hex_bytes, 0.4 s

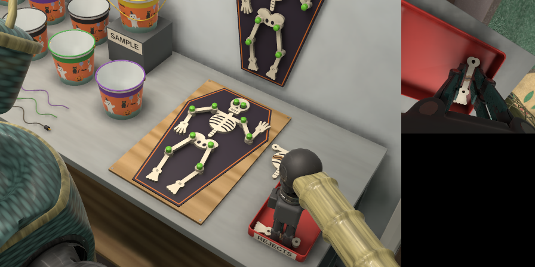R 244 1034 717, 0 100 -1, -40 -1 -92, 22. Camera 1057, 3 70 71, 100 -5 0

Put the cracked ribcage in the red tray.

7EC7AB5FD8057FB771CD0
